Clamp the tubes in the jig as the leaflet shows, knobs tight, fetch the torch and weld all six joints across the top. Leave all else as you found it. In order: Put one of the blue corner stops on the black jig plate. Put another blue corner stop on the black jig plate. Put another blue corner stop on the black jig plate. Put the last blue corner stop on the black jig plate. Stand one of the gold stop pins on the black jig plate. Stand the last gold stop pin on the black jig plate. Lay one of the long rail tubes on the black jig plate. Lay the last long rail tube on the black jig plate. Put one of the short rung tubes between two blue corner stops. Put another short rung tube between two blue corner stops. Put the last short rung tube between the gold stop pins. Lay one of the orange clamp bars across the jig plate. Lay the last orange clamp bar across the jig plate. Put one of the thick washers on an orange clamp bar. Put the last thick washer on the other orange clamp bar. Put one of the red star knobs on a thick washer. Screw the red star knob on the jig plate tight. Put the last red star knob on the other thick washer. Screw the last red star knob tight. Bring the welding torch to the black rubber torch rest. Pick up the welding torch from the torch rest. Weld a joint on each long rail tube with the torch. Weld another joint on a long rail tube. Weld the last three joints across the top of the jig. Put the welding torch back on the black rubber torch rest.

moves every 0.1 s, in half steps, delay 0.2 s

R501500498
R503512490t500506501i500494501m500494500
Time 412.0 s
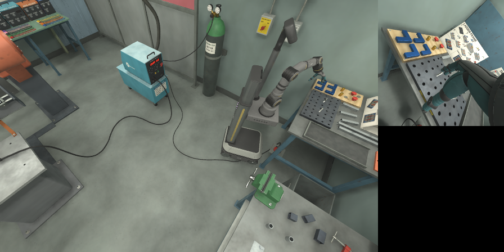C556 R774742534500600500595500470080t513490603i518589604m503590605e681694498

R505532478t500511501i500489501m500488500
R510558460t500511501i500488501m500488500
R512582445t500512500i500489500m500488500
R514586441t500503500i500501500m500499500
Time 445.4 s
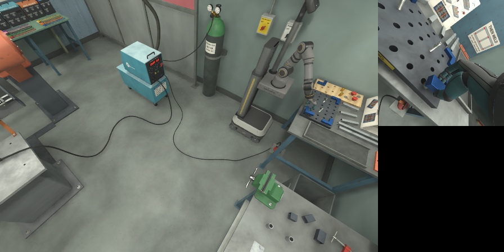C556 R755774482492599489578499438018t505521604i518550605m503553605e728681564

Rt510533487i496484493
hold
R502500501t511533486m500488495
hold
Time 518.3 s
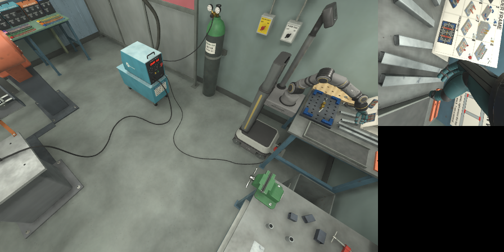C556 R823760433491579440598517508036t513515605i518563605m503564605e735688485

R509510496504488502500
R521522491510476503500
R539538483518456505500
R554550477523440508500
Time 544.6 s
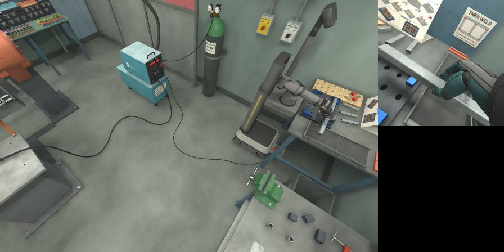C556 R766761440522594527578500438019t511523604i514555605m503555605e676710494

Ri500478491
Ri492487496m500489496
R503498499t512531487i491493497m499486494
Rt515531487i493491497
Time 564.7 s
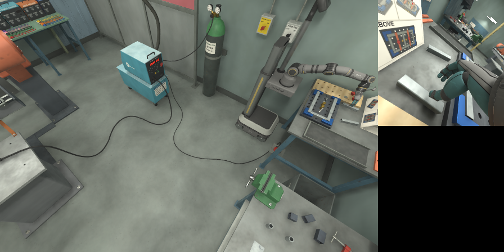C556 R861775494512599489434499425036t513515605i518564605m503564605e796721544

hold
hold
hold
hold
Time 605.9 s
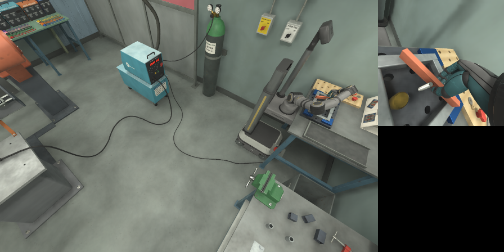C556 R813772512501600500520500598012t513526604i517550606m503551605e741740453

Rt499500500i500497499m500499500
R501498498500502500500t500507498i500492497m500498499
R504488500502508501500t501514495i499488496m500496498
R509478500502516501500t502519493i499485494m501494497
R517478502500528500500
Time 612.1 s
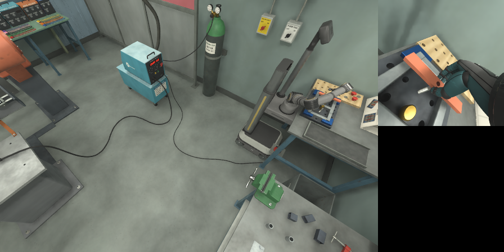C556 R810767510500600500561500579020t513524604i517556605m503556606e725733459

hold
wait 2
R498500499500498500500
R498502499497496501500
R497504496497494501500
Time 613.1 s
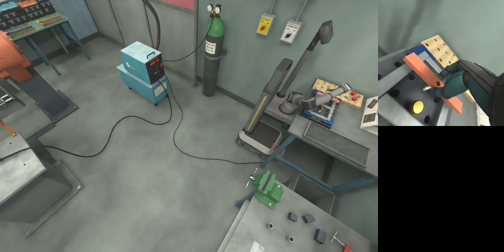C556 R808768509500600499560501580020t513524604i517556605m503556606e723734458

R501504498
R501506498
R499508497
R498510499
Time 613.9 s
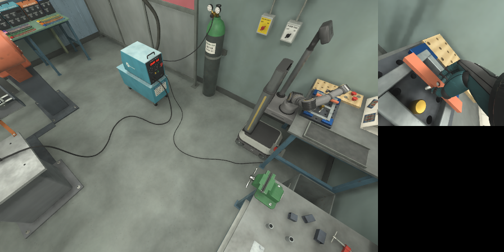C556 R808771509500600499560501580020t513524604i517556605m503556606e723735458

R501512498
R498512499
R498508499
hold
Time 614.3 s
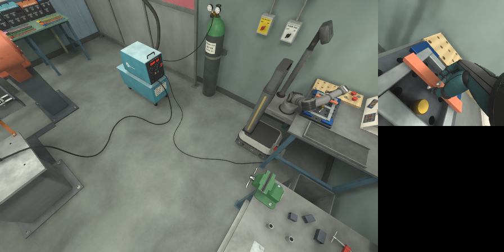C556 R808773509500600499560501580020t513524604i517556605m503556606e723735458

R501500498
hold
hold
hold
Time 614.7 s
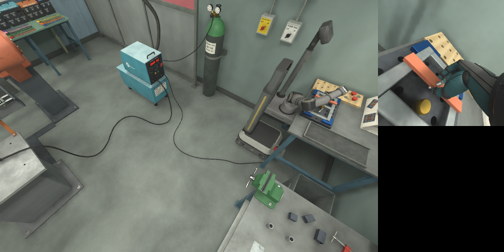C556 R808774509500600499560501580020t513524604i517556605m503556606e723735458

hold
R500500500t500510497i500494498m500496498
R501498498t500502500i500499500m500499500
Rt500499500i500501500m500501500
R501496498t500499500i500502500m500502500
Rt500499500i500502500m500502500
R499492497t500498500i500503500m500503500
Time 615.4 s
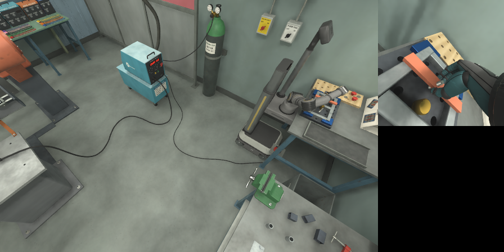C556 R808774509500600499560501580023t513522605i517557605m503557606e723735458

R501478494501502498500t500492500i500507500m500507500
R504462480500506496500t500493500i500505500m500506500
R514458446500518491500
R522464405500530487500t500498500
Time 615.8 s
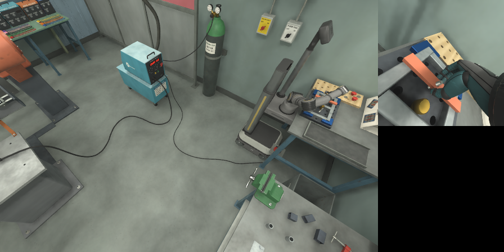C556 R808773509500600499560501580032t513518605i517562605m503562606e722735458

R533472370501542482500
R537478349500550479500m500499500
R538480339499554477500
R537480336499556477500
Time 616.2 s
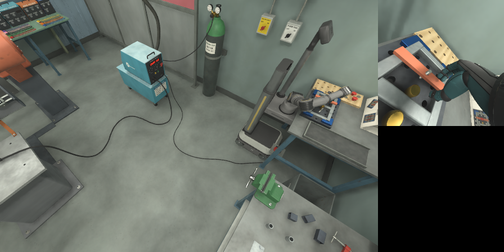C556 R811767498506600499569497572037t513514605i517564605m503565606e718736458

R538480334498556474500
R538480334498556474500
R540482335498556474500e494500503
R539482337497554476500
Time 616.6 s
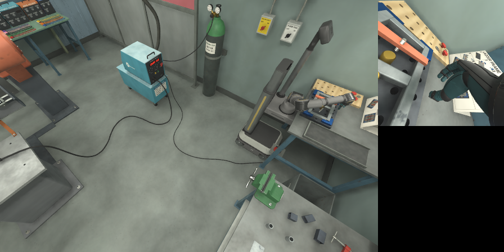C556 R817764473517598496586487549037t513514605i517564605m503564606e712737460

R539482346499552477500
R536484360498546478500
R529486388498538483500
R522490418498528487500
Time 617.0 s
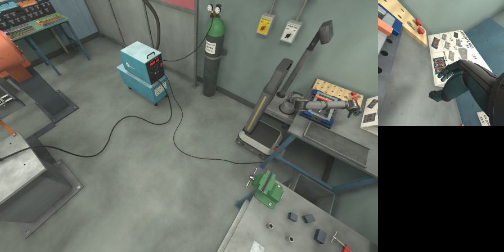C556 R824761445529595489595474520037t513514605i517564605m503564606e712737460

R513494450498518492500
hold
hold
hold
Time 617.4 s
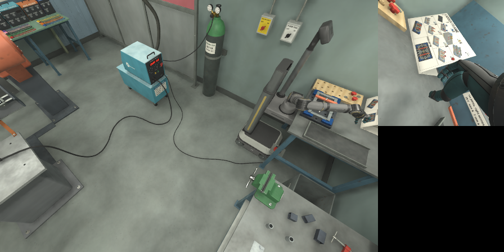C556 R828760432533593483595468506037t513514605i517564605m503564606e714735460

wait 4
R502500501
hold
hold
Re501488507
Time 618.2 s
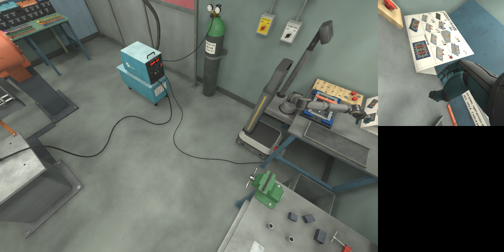C556 R828760432533593483594467505037t513514605i517564605m503564606e714735460

R500500500e504464525
Re510442544
Re518432555
Re523432558
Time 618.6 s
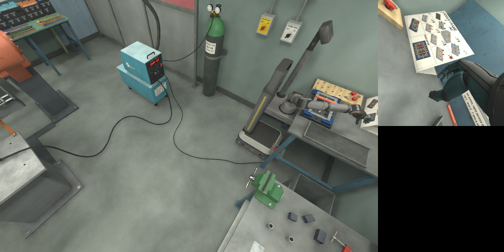C556 R828760432533593483594467505037t513514605i517564605m503564606e715731463

Re527436558
Re530442557
Re535448558
Re537452557
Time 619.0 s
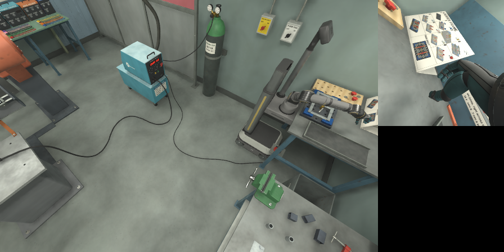C556 R828760432533593483594468505037t513514605i517564605m503564606e717723470

Re542456557
Re546458557
Re552462558
Re556466560
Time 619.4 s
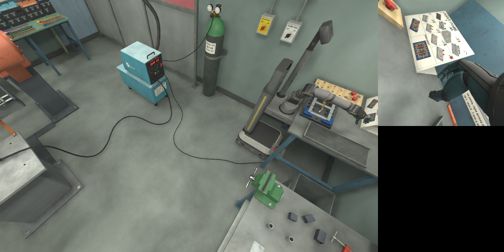C556 R828760432533593483594468505037t513514605i517564605m503564606e723715479

Re548474549
R501496498
hold
hold
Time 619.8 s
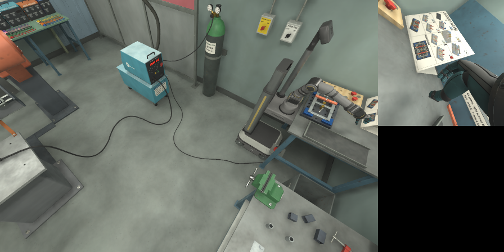C556 R828760432533593483594468505037t513514605i517564605m503564606e731710487

hold
hold
Ri500501500
Rt513506500i501509500m500504500
Rt534522494i502527497m500521502
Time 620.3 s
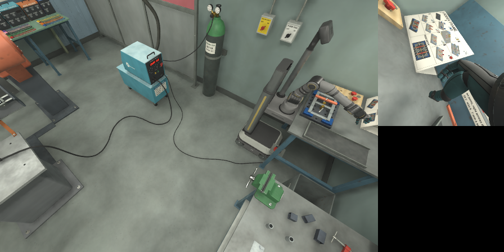C556 R828759432533593483594467505037t513514605i517564605m503564606e733709489

Rt544541481i504546485m500541497
Rt533554467i504543480m501554485
Rt503557461i503529481m501541482
Rt488540472i502515487m501526483
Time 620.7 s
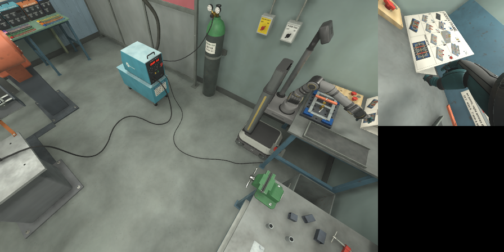C556 R828759432533593483594467505043t557548591i521605595m503602604e733709489

Rt487520485i500504496m500507494
Rt494502500i497492508m500495504
Rt498488508i492466522m499460517
Rt492476512i493440523m500425501
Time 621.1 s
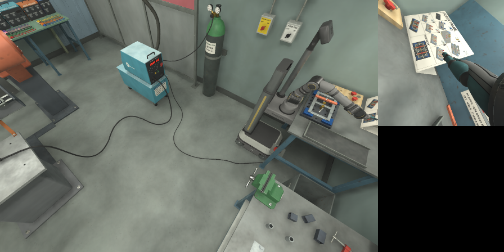C556 R828759432533593483594467505021t548586563i522617586m504624591e733709489

Rt482466508i496433512m501422470
Rt474462498i498454502m502449461
Rt478471495
Rt486482497i500492498
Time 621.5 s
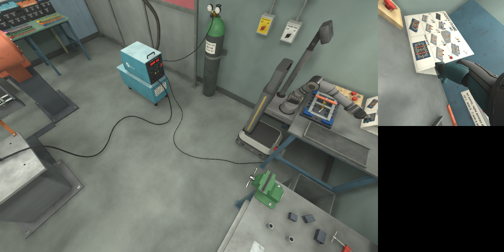C556 R828759432533593483594467505000t536561574i514555608m504544584e733709489

Rt494495497i500499500m500499494
R500500496t497498498
R505506478499506497500i500499500
R512512454501516494500t499499499
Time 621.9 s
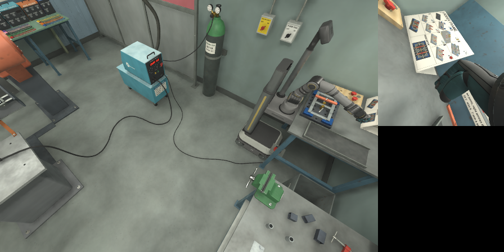C556 R828759432533593483594467505000t519538570i514541605m505536564e733709489

R521520420500528487500t499500498
R528528390501538482500
R534536366500544479500
R539540353501550478500
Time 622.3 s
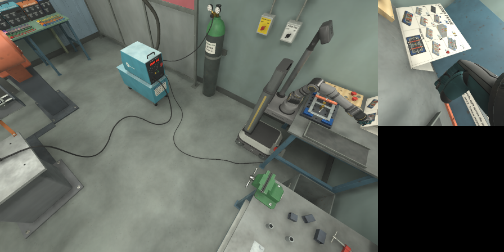C556 R830762423536591479593463495000t518537568i514540605m505536563e733712482

R541544347499552477500
R542544343499554477500
R542544343499554477500
R542544343499554477500
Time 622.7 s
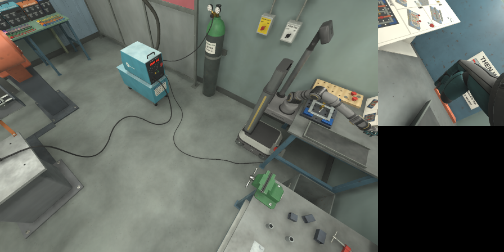C556 R836767403539587471585454474000t518537568i514540605m505536563e736718472

R542544343499554477500
R542544345499554477500
R536538363498548478500
R530532382498542483500
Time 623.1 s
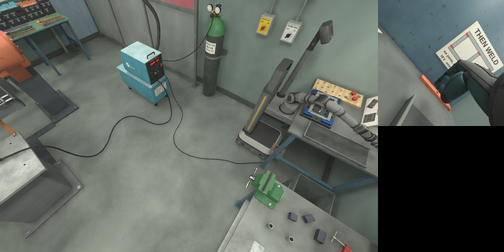C556 R842773378540583461568445452000t518537568i514540605m505536563e747730461

R525520409496534486500
R522510430495526488500
R527498460
hold
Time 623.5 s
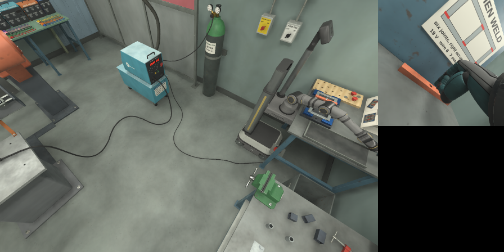C556 R845780358537580452549439438000t518537568i514540605m505536563e769749459

hold
hold
hold
hold
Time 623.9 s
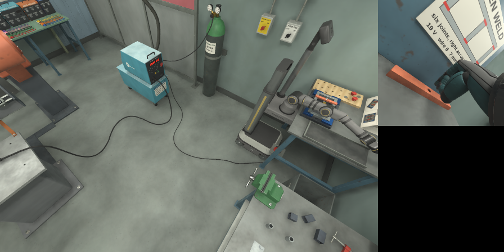C556 R848779355537578450546437437000t518537568i514540605m505536563e774756459

hold
hold
hold
R498498499
hold
hold
R498500499
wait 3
R498514499
R500528500
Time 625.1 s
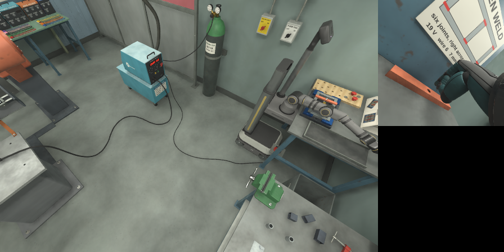C556 R848779355537578449546437437000t518537568i514540605m505536563e774756459

R500536500
R497536501
R496528516501502498500
R500514534
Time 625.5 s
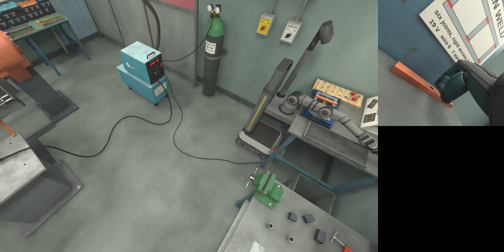C556 R848783355537578449546437437000t518537568i514540605m505536563e773757458

R506504556500500500500
R513500568i501497499
R513498576i501496499
R511498576i501496499
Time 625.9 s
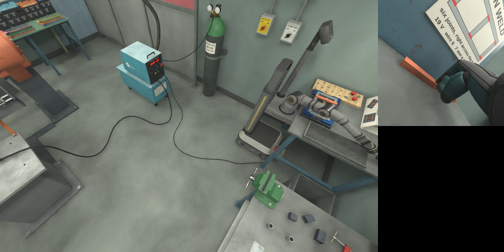C556 R848786360537578449545437437000t518537568i514545606m505536563e765748457

R509498576500498500500i500495499
R507498575i501494498
R505500574i501493498
R505500571
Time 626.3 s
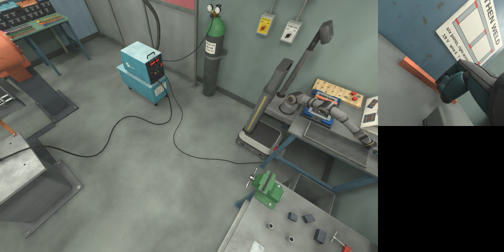C556 R849785370537577449545437437000t518537568i514543606m505536563e761742458

R504504575i501495498
R505506578i501495498
R506504572i500496498
R507506570i500497499
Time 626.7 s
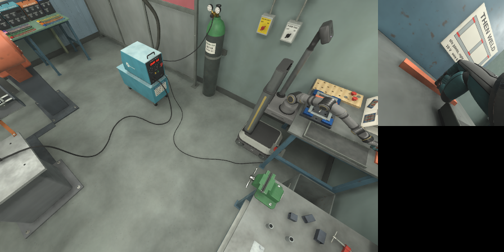C556 R850785381537577449546437438000t518538567i515541605m505536563e759735461

R506506567
R506504560
R504492543
R503474524
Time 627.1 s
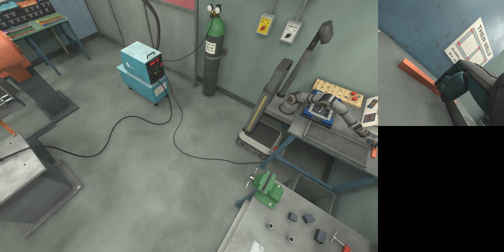C556 R851785393538577449546436438000t518537567i514540605m505536563e758729466

R501462510
R501456503i500499500e491482516
R500464500i500501500
hold
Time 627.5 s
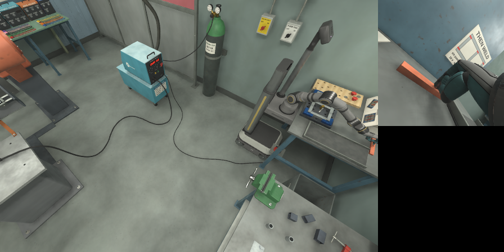C556 R852781398537577449546437438000t518537567i515538604m505536563e758726469

hold
hold
Ri500501500
hold
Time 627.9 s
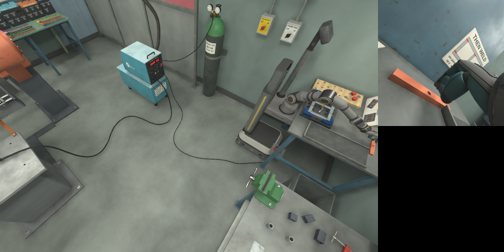C556 R852778398537578449546437437000t518537567i515538604m505536563e757725469

hold
Re509494512
Re521488525
Ri500501500e532484538
Re537484545
Re539486546
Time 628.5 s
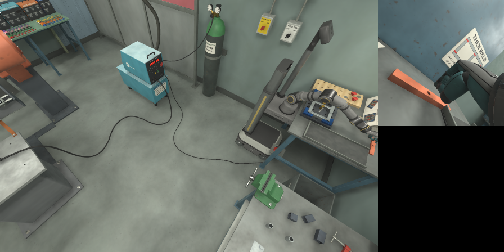C556 R852778398537578449546437437000t518537567i515537604m505536563e759724472

Re537490545
Re538492543
Re536496542
R499498497504498505500e532498538
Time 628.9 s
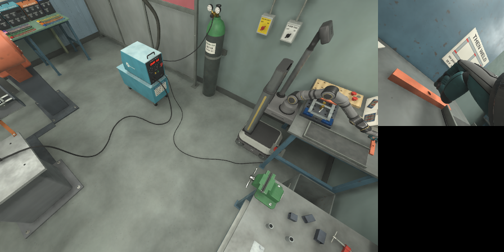C556 R852778398537578449546437437000t518537567i515537604m505536563e765722479

R501498494514494512500e524500527
R501496489525486525500
R504496484541478538500
R507494483549470547500
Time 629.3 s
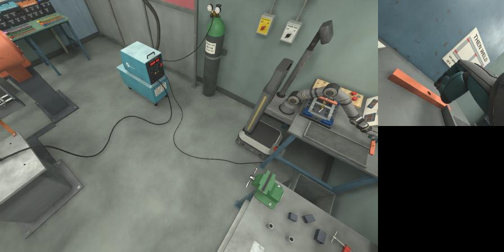C556 R852778398536580453549441436000t518537567i515537604m505536563e769722484

R509492484554466552500
R507494488550468550500
R503498490542474544500
R500500496531482531500
